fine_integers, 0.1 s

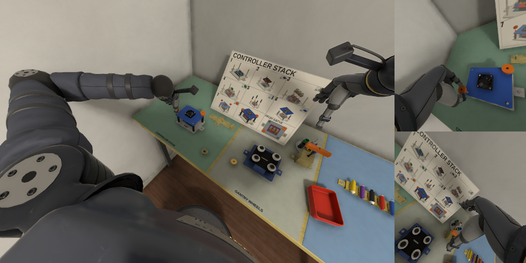R 524 -158 1093, 0 0 -100, 100 0 0, 96, tips 15 -12 123, 21 106 124, 4 106 125, -13 107 122, -28 104 102. L 488 334 914, 0 0 -100, -88 -48 0, 8, tips 15 -32 125, 15 -65 125, 6 -44 64, -10 -42 58, -22 -41 53. Head 27 53. Camera 116 33 1362, 53 27 -80, 45 -89 0
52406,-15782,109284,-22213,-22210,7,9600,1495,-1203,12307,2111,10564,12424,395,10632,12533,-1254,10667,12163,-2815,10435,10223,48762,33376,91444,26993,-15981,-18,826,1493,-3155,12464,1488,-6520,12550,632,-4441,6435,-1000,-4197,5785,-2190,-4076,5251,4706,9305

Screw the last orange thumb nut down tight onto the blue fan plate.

52404,-15784,109292,-22216,-22209,5,9600,1492,-1200,12307,2113,10562,12425,393,10631,12533,-1256,10666,12164,-2816,10434,10224,48667,33266,91276,27056,-16016,53,0,1500,-4008,12184,1587,-5662,12345,629,-4444,6428,-1023,-4146,5799,-2137,-4076,5320,4700,9306
